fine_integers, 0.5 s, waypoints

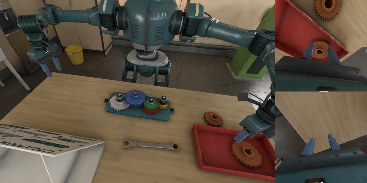R 366 -410 120, -1 0 -100, 97 -25 -1, 46. L 528 411 61, 0 0 -100, -44 90 0, 46. Base. Camera 822 56 502, -71 -10 -69, -16 99 3
36560,-41029,12021,-24794,-19218,75,4589,52844,41135,6051,7123,-30563,17,4601,0,0,0

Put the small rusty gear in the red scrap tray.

36521,-41030,12073,-24798,-19222,73,4589,42396,35110,5147,-49,-31339,-25,4601,-5,-10,-2
